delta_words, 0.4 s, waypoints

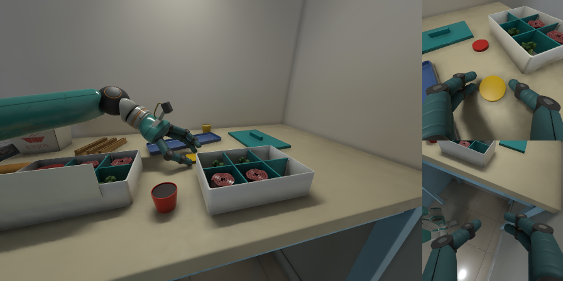R 355 100 35, -30 76 58, 78 -16 61, 39, tips 0 -29 146, 12 27 146, -12 28 147. L -56 173 367, 80 59 -5, -15 13 -98, 56, tips 0 37 145, 12 -36 146, -12 -36 147. Base. Head 32 20. Camera 195, 0 35 94, 100 0 0

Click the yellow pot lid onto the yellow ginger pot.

R right 0 open 1t500500499i500500500m500500499 L left 1 down 4 tipaway 1 cw 3 tipright 2 open 1t500500500i500500500m500500500 B500500500
